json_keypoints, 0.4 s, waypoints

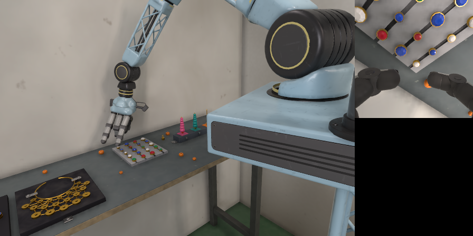R 773 -5 75, 15 15 -98, -51 86 6, 35, tips 0 -30 157, 30 124 157, 0 28 160, -30 122 159. Base. Camera -55 582 457, 62 -72 -31, -77 -63 -7
{"arm": {"points": [755.0, -23.5, 192.1, 787.0, -29.1, 73.3, 759.1, 18.4, 76.4], "thumb": [0.0, -30.4, 157.4], "index": [30.3, 124.3, 156.8], "middle": [0.0, 28.1, 160.2], "ring": [-30.3, 122.1, 159.3]}, "base": [0.0, 0.0, 0.000]}

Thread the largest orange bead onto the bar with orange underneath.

{"arm": {"points": [800.9, 57.8, 148.8, 838.0, 55.1, 31.5, 812.3, 103.5, 35.1], "thumb": [0.0, -30.5, 157.5], "index": [30.3, 124.3, 156.7], "middle": [0.0, 27.7, 160.1], "ring": [-30.3, 125.0, 156.5]}, "base": [0.1, 0.0, 0.000]}
